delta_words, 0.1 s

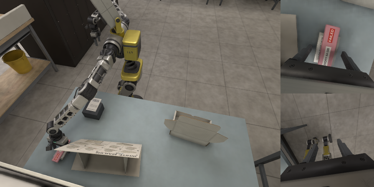R -415 825 1252, -1 100 0, 16 1 99, 64. L -525 983 303, -8 96 -28, -96 0 27, 97. Base. Camera 1008, -1 79 61, 100 1 0

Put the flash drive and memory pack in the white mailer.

R right 0 L right 1 down 7 tipaway 0
